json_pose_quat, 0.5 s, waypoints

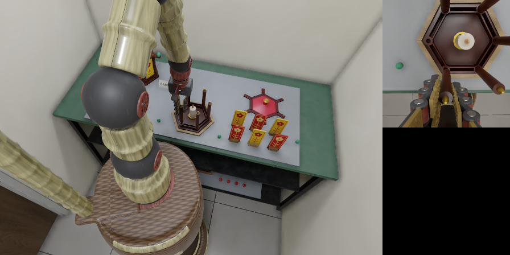R 386 -173 176, 0 0 -100, -39 -92 0, 16. Base. Camera -259 -82 1039, 52 -11 -84, -19 -98 2
{"arm": {"position": [0.386, -0.173, 0.176], "rotation": [0.001, -0.980, 0.197, 0.000], "gripper": 0.016}, "base": [0.000, 0.000, 0.000]}

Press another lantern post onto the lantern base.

{"arm": {"position": [0.388, -0.172, 0.171], "rotation": [0.000, -0.980, 0.197, 0.000], "gripper": 0.000}}
